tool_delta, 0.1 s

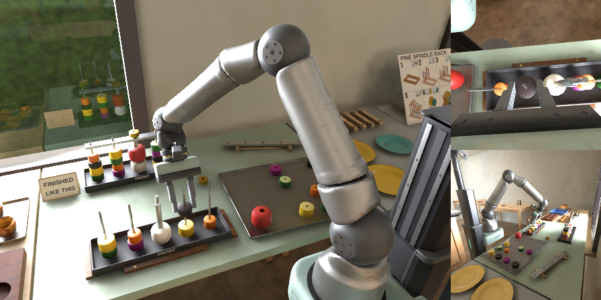R -102 613 697, 18 86 -47, -93 0 -37, 38. Base. Camera 718, 0 53 85, 100 -1 0

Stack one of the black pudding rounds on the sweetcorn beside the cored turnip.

R485500526500499500499
